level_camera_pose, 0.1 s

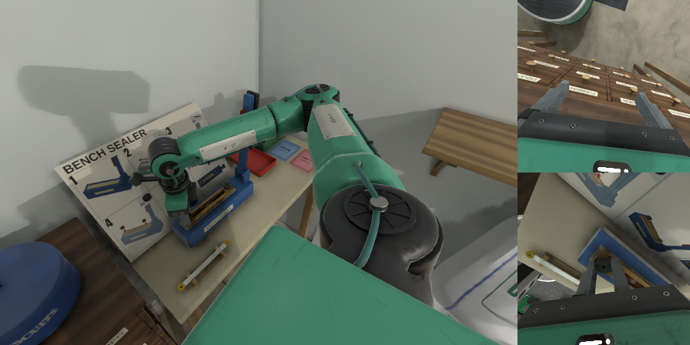R -196 541 403, 1 100 0, -17 0 99, 24. L -510 482 -247, 0 100 0, -56 0 -83, 110. Base. Head -56 43. Camera 630, 1 68 73, 100 -1 0
R451635351501600500483500599024 L372621188500600500444500417110 B500500500 E500500

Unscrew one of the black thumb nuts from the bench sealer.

R451635351501600500439501579018 L372620188501600500444500417110
